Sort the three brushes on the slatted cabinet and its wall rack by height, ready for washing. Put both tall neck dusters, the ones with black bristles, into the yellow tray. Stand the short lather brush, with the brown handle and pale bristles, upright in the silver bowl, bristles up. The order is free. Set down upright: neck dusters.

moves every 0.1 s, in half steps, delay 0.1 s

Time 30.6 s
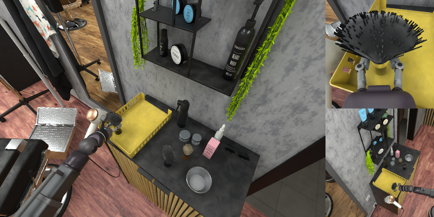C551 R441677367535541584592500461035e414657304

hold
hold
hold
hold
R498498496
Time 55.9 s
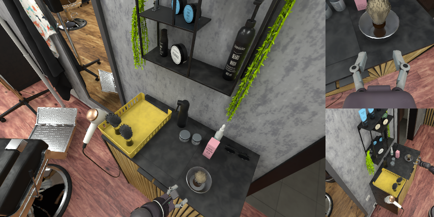C551 R519679285571550549557500418048e463654248

hold
hold
hold
hold
hold
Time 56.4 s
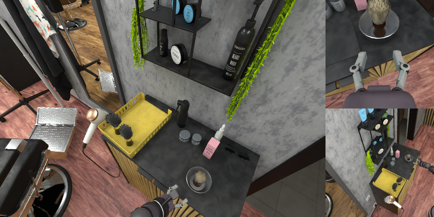C551 R519679285571550549557500418048e463654248

done
